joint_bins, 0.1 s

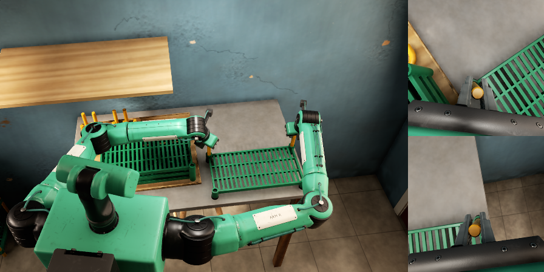R joints 69 66 -60 72 83 -71 -11, 700 -597 113, 43 9 -90, 22 -97 0, 15. L joints 83 -9 -85 74 -120 78 -126, 615 -243 111, 39 -22 -89, -50 -86 -1, 15. Torso joints 560. Base. Camera -440 -330 1363, 66 7 -75, 10 -99 0

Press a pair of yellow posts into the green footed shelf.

126 129 128 129 128 130 128 74 128 128 128 129 127 127 128 73 128 128 128 128
